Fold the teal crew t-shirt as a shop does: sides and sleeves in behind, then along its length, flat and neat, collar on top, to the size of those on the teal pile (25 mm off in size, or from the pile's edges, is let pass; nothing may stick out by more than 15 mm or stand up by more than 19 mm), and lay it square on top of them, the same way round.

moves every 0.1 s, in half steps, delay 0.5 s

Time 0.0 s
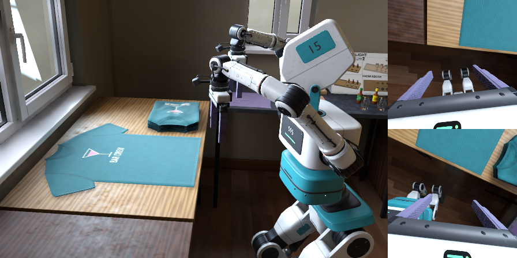C523 R548645685500600500483500599128e608601722 L524657596500600500483500599128e577605545

hold
R500496500 L500496500
R500484500e500484500 L500486500e500484500
R500470500e500468500 L500470500e500468500
R500460500e500460500 L500458500e500460500
R500450500e500458497 L500450500e500460503
R500450500e500458497 L500452500e500460503
R500458500e500460500 L500458500e500460500
R500464500e500460500 L500462500e500460500
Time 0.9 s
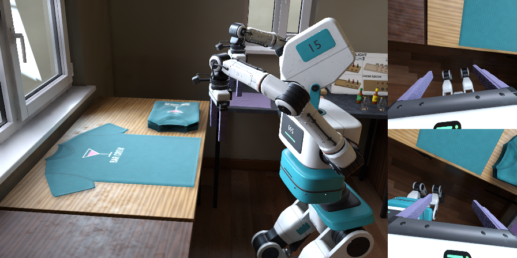C523 R548642685500600500483500599128e608600722 L524654596500600500483500599128e577604545

R500464500e500462500 L500464500e500460500
R500460500e500462500 L500462500e500462500
R500460500e500462500 L500460500e500462500
R500464500e500462500 L500462500e500462500
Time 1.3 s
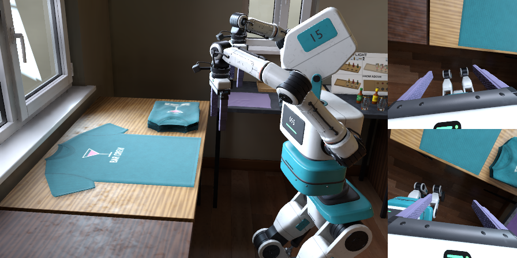C523 R548631685500600500483500599128e608591721 L524644595500600500483500599128e577595545

R500466500e500462500 L500464500e500462500
R500468500e500464503 L500468500e500462497
R500478500e501468506 L500478500e499466494
L500492500
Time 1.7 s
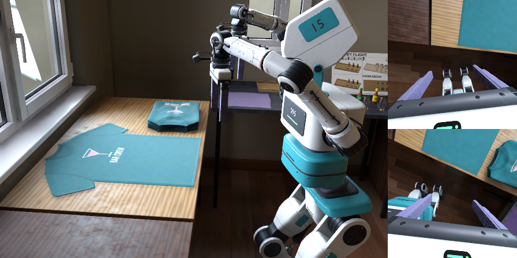C523 R548622685500600500483500599128e608582721 L524635595500600500483500599128e577586545

hold
hold
hold
hold
